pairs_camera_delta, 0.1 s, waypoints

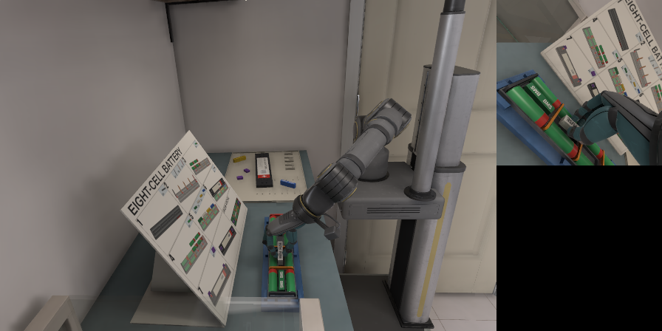R 73 197 727, 3 86 52, -99 -3 10, 7, tips 13 29 104, 18 48 106, 3 50 105. Base. Camera 1389, -6 -91 -41

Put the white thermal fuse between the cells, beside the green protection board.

position x=+1 y=+4 z=+1 rotation rx=+0.9 ry=-0.1 rz=+0.0 grip=-7 thumb thumb_x=+1 thumb_y=+10 thumb_z=-3 index index_x=-1 index_y=-8 index_z=-3 middle middle_x=+0 middle_y=-3 middle_z=-2 | base forward=+1 left=+0 turn_left=+0.0
